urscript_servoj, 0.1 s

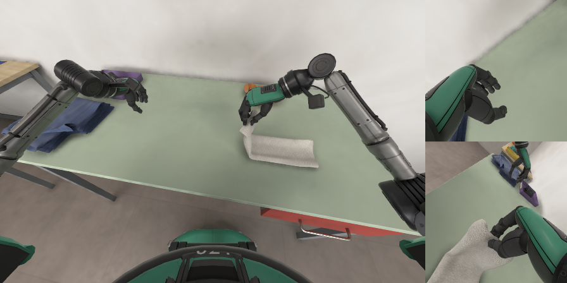R joints 46 43 -29 105 88 -82 -40, 474 -121 951, 2 13 -99, 17 98 13, 3, tips 16 37 124, 21 56 127, 9 54 127, -13 47 121, -28 49 110. L joints 39 55 -26 113 42 -69 31, 565 266 948, 16 -1 -99, -98 8 -16, 36, tips 15 -21 124, 21 -72 126, 4 -72 125, -13 -72 122, -28 -75 109. Torso joints 245. Base. Head 0 46. Camera 133 0 1289, 60 0 -80, 0 -100 0
servoj([0.8016, 0.7424, -0.5137, 1.8395, 1.5339, -1.4226, -0.6935]) # right
rq_move(246) # right
set_thumb([0.016, 0.037, 0.124]) # right
set_index([0.021, 0.056, 0.127]) # right
set_middle([0.009, 0.054, 0.127]) # right
set_ring([-0.013, 0.047, 0.121]) # right
set_little([-0.028, 0.049, 0.110]) # right
servoj([0.6721, 0.9611, -0.4558, 1.9660, 0.7363, -1.2080, 0.5402]) # left
rq_move(160) # left
set_thumb([0.015, -0.021, 0.124]) # left
set_index([0.021, -0.072, 0.126]) # left
set_middle([0.004, -0.072, 0.125]) # left
set_ring([-0.013, -0.072, 0.122]) # left
set_little([-0.028, -0.075, 0.109]) # left
set_torso([0.245])
set_base([0.000, 0.000, 0.0000])
set_head([0.0004, 0.7980])

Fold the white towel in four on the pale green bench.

servoj([0.7964, 0.7466, -0.5061, 1.8378, 1.5435, -1.4220, -0.6986]) # right
rq_move(255) # right
set_thumb([0.022, 0.081, 0.098]) # right
set_index([0.019, 0.029, 0.113]) # right
set_middle([0.005, 0.038, 0.118]) # right
set_ring([-0.013, -0.073, 0.122]) # left
set_little([-0.027, -0.074, 0.109]) # left
set_base([0.000, 0.000, -0.0002])
